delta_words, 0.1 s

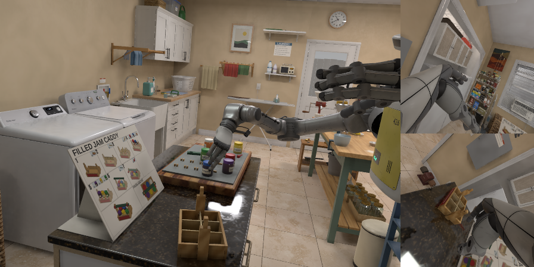R 75 367 1057, -44 90 -3, -6 -6 -100, 39, tips 12 13 134, 16 89 136, 7 47 80, -11 43 71. L 220 30 467, -76 34 56, 65 40 64, 104, tips 9 10 133, 25 -112 135, 6 -113 135, -11 -113 131. Base. Camera 1465, 2 23 97, 100 -9 0

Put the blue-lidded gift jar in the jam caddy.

R down 4 away 57 tipaway 1 cw 2 tipleft 5 open 1t500500500i500499500m500500500r500500500 L right 0 tipaway 0 B500500500
